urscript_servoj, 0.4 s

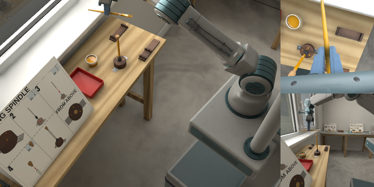R joints -23 56 -40 56 38 72 138, 744 71 231, 10 6 -99, 49 -87 0, 9. Torso joints 516. Base. Camera -137 807 1276, 38 -41 -83, -74 -68 -1
servoj([-0.3928, 0.9715, -0.7011, 0.9856, 0.6578, 1.2649, 2.4134])
rq_move(235)
set_torso([0.516])
set_base([0.000, 0.000, 0.0000])

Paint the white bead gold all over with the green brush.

servoj([-0.4110, 1.0076, -0.6201, 0.9247, 0.6324, 1.2647, 2.2025])
rq_move(255)
set_base([0.000, 0.000, -0.0003])
